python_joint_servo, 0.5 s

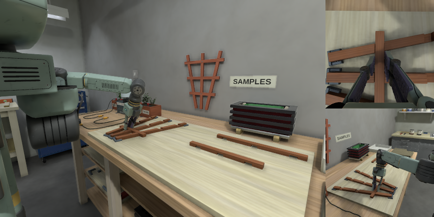R joints -82 110 88 122 92 99 -130, 604 240 45, -1 45 -89, 100 1 0, 21. Torso joints 618. Base. Camera 144 -514 311, 68 70 -19, 71 -70 -2
arm.servo_j([-1.430, 1.912, 1.535, 2.133, 1.613, 1.723, -2.269])
arm.gripper.move(0.021)
torso.move(0.618)
base.move(0.000, 0.000, 0.000)

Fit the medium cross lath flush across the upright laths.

arm.servo_j([-1.433, 1.908, 1.533, 2.132, 1.609, 1.720, -2.260])
arm.gripper.move(0.037)
